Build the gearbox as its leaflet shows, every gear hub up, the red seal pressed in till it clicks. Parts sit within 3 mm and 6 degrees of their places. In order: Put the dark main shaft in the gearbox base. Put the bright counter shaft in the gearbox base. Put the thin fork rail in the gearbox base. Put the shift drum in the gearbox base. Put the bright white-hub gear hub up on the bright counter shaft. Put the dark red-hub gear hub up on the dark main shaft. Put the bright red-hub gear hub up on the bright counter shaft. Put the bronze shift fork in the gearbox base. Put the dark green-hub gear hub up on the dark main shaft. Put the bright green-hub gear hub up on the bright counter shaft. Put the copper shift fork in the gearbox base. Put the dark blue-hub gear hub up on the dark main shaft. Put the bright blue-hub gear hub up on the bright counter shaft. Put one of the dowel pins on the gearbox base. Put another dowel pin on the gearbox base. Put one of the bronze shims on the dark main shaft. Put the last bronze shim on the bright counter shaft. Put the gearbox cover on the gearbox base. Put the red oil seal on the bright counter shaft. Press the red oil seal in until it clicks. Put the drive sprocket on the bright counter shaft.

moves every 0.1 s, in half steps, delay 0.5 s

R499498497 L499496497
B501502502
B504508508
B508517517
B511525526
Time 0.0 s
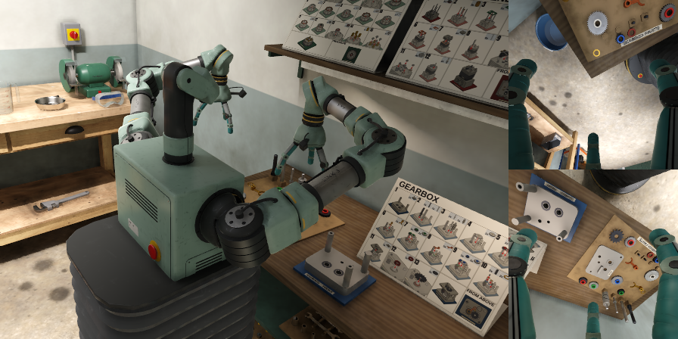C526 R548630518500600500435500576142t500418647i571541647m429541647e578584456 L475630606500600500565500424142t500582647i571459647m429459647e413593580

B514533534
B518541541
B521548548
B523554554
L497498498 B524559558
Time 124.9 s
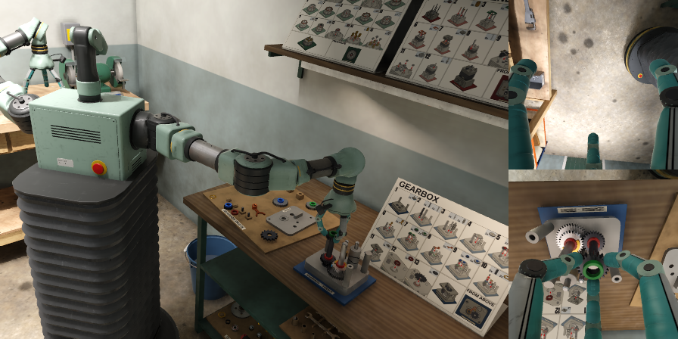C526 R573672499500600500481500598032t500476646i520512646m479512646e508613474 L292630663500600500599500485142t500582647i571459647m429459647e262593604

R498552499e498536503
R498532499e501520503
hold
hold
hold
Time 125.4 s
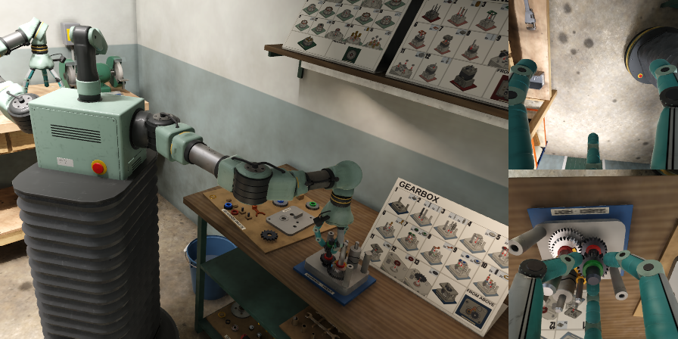C526 R573682500500600500481500598032t500476646i520512646m479512646e508620474 L292630663500600500599500485142t500582647i571459647m429459647e262593604

hold
hold
Rt500507498i492495497m508495497
Rt500501500i499500500m501500500
Rt500499500i501501500m499501500
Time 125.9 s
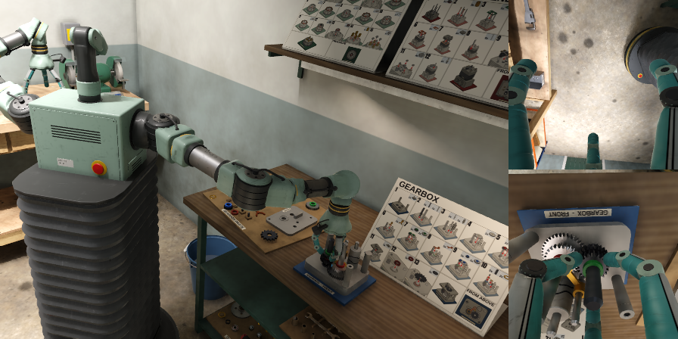C526 R573688500500600500481500598032t500476646i520512646m479512646e508624474 L292630663500600500599500485142t500582647i571459647m429459647e262593604

Rt500497500i502501500m498501500
R499494497t500496499i503501499m497501499
R499486497t500492500i508504500m493504500
R499462497t500487500i513507500m488507500
R498434499
R498408499t500493500
R497392501i503502500
R498386508e502436504
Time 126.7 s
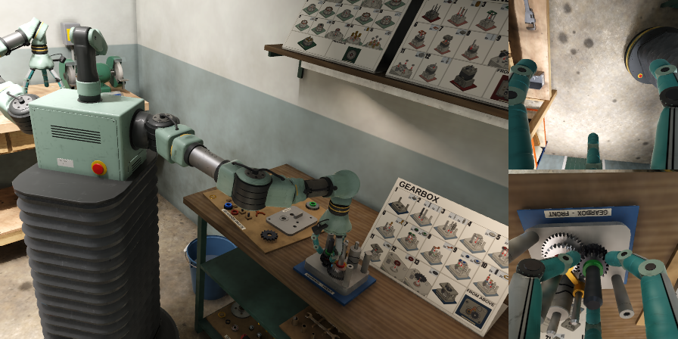C526 R573688500500600500481500598038t500472647i523513646m476513646e508624474 L292630663500600500599500485142t500582647i571459647m429459647e262593604

R498390520500498500500e504440509
R499424557500496500500e520460526
R502464596500492500500e531488539
R503502629500490500500
R503524645500490500500
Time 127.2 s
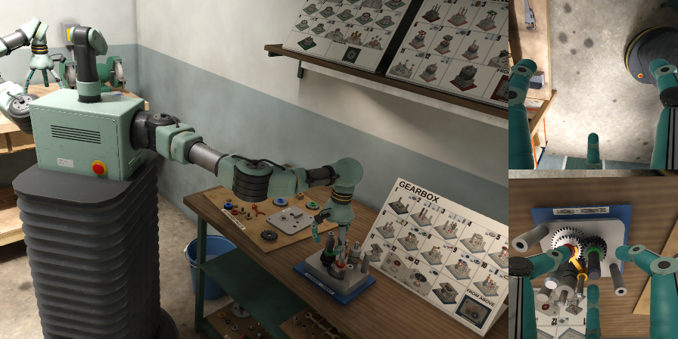C526 R574677499500600500482500598065t500459647i535520646m465520646e508616474 L292630663500600500599500485142t500582647i571459647m429459647e262593604

R502536650500490500500
R501540652500490500500
R501542652501490498500e552528589
R501542652501490498500e551526595
R501544652501490498500e548524605
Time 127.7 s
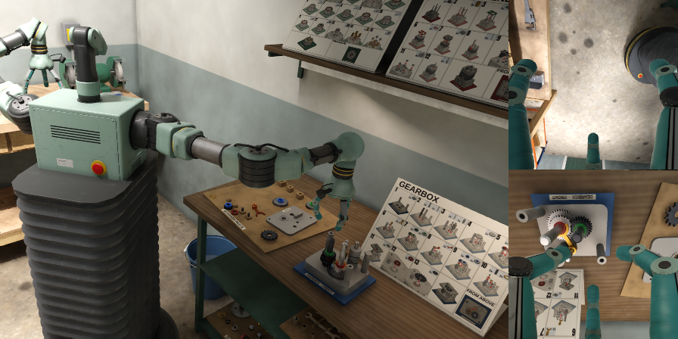C526 R574664511500600500478500598066t500459647i535520646m464520646e512610478 L291630663500600500599500485142t500582647i571459647m429459647e262593604

R501544652500488500500e544518611 Le502502504
R501544652502488501500
R501542652502488501500
R501542652501490498500
R501544649501490498500
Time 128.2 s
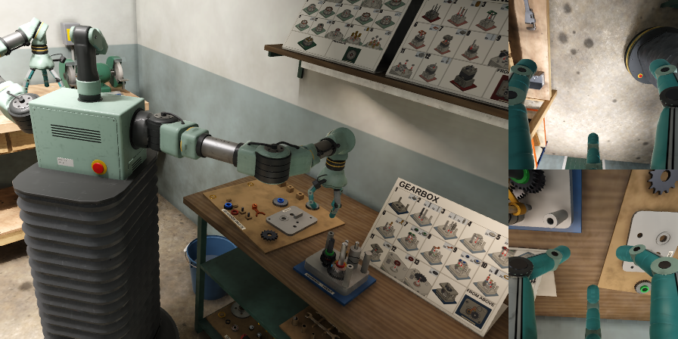C526 R575672540500600499472501596066t500459647i535520646m464520646e522614494 L292630663500600500599500485142t500582647i571459647m429459647e262593604

R499544643501490498500
R499546636501490498500
R499546616501492498500
R499546592501494498500
R499534557
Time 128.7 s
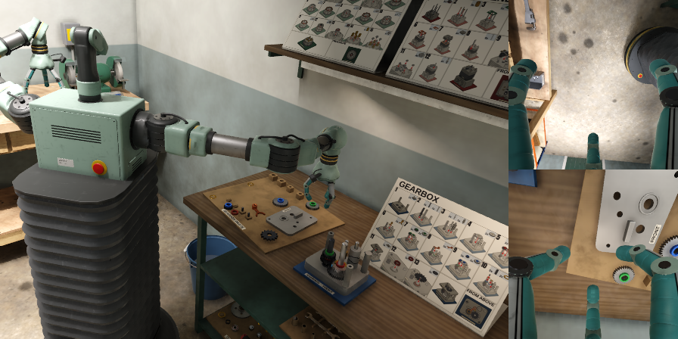C526 R576681569499600500465500594066t500459647i535520646m464520646e530617516 L292630664500600500599500485142t500582647i571459647m429459647e262593604

hold
R498506511
hold
hold
R498496499500498500500
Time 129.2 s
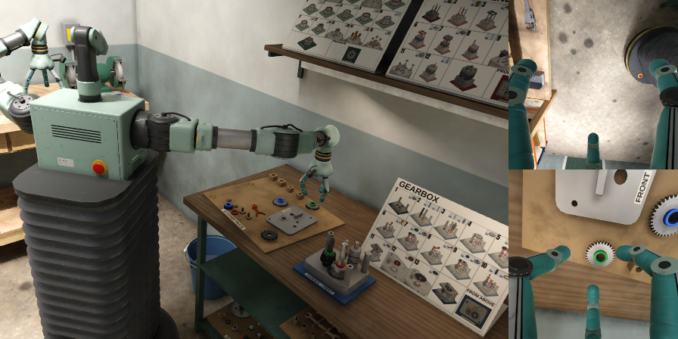C526 R576690594500600499460500591066t500459647i535520646m464520646e532618541 L292630664500600500599500485142t500582647i571459647m429459647e261594604

hold
hold
hold
R497514498
R497530498
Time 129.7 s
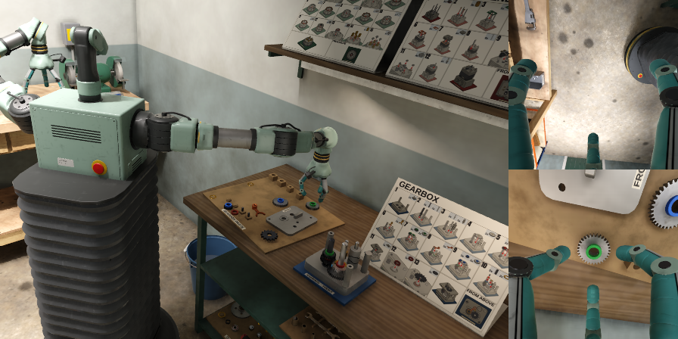C526 R576693598500600500459500591066t500459647i535520646m464520646e531619545 L292630663500600500599500485142t500582647i571459647m429459647e261594603

R497546498
R498550496
R498550496
R498544496
hold
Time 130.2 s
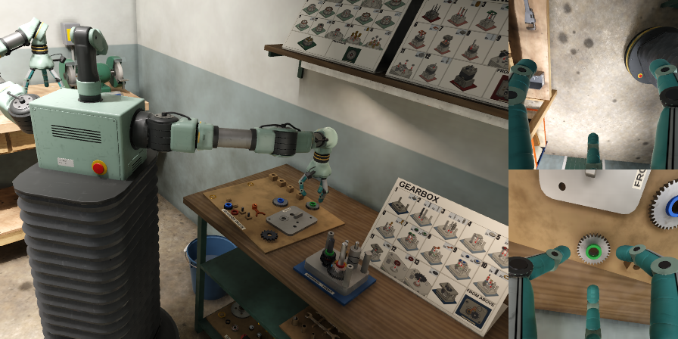C526 R576693598500600500458500591066t500459647i535520646m464520646e531619546 L292630663500600500599500485142t500582647i571459647m429459647e261594604

R498514499
hold
hold
hold
hold
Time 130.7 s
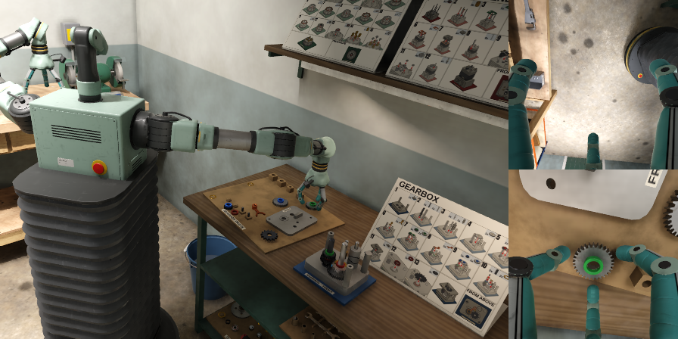C526 R576703598500600500458500591066t500459647i535520646m464520646e531623548 L292630664500600500599500485142t500582647i571459647m429459647e261594604

Rt500505500i496498500m504498500
hold
Rt500505500m500501500
Rt500505500i496498500
Rt500505500i496498500m499501500
Rt500505500
Rt500499500i496498500
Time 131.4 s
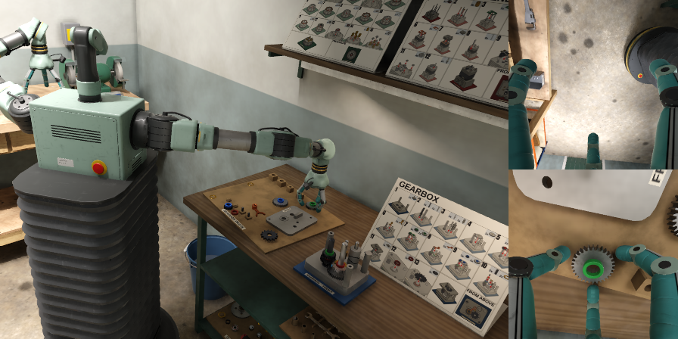C526 R576704598500600500458500591065t500460647i535520646m464520646e530623549 L291630663500600500599500485142t500582647i571459647m429459647e261594604

Ri496498500
Rt500498500
Rt500503500i498499500m502499500
Rt500509498i492496498m509495499
Rt500513496i486492495m516491496
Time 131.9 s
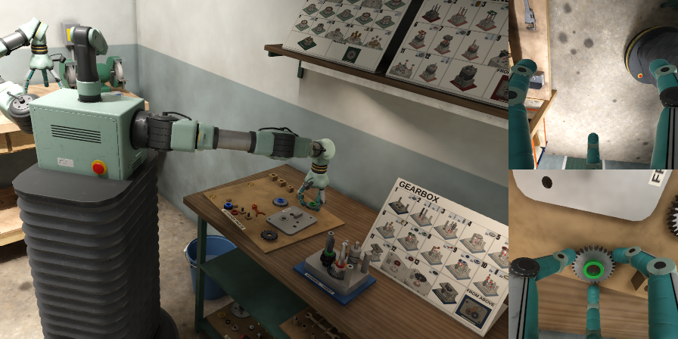C526 R576704598500600500458500591056t500467647i530517646m464521646e530623549 L291630663500600500599500485142t500582647i571459647m429459647e261594604

R499496497t500513496i484491494m518490495
R498492496t500512496i487492494m519489494
R497476494i487493495
R498456496
R485436503m517490495
R465424512
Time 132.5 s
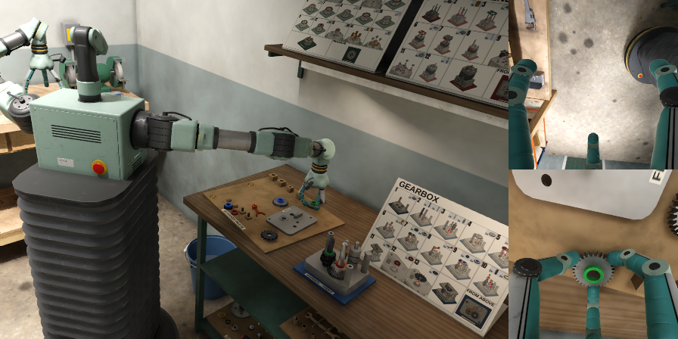C526 R576704598500600500458500591048t500472646i524514645m465520646e530623549 L291630664500600500599500485142t500582647i571459647m429459647e261594604

R435432520
R408452530
R395474533
R397486533
R420492525
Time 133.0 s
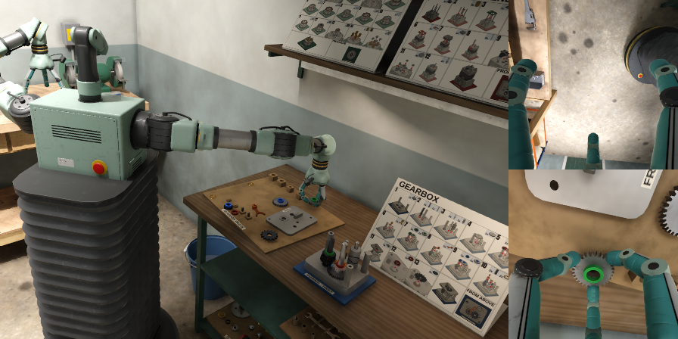C526 R575699598500600500458500591046t500473645i524513645m467519646e531622547 L292630663500600500599500485142t500582647i571459647m429459647e261594604

R450494515
Ri486495495m517489495
hold
hold
hold
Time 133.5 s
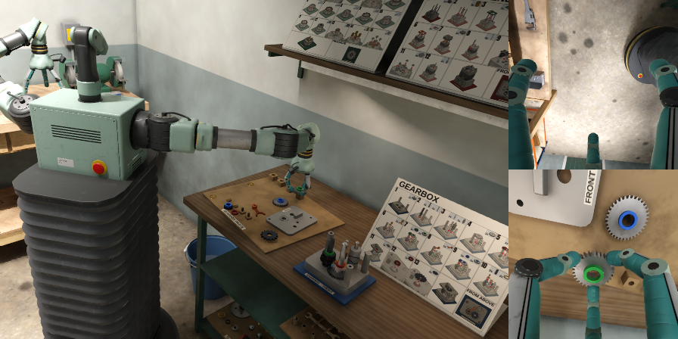C526 R559692604501600500458501591046t500473645i524513645m467519646e532618541 L291630663500600500599500485142t500582647i571459647m429459647e261594604

B499499499
B495492492
B486480478
B476467465
B470459456
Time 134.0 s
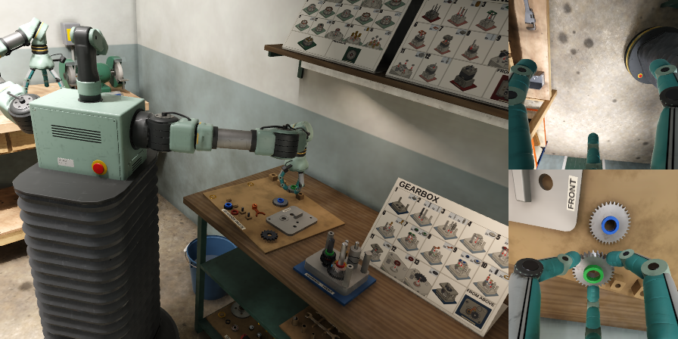C526 R555692605500600500458500591046t500473645i523514645m466519646e532618540 L292630663500600500599500485142t500582647i571459647m429459647e261594604

B469458454
R503500495502500501500 B472462459
B480473470
R486488512 B490487485
hold
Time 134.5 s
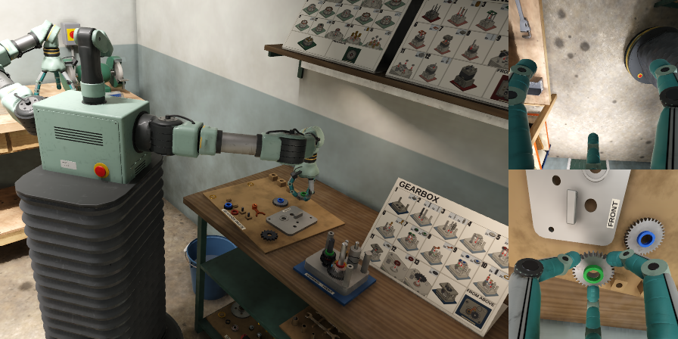C526 R563691591501600499463501593046t500473645i523514645m466519646e538618526 L303632664501600499598499480142t500582647i571459647m429459647e271594604

hold
hold
hold
hold
hold
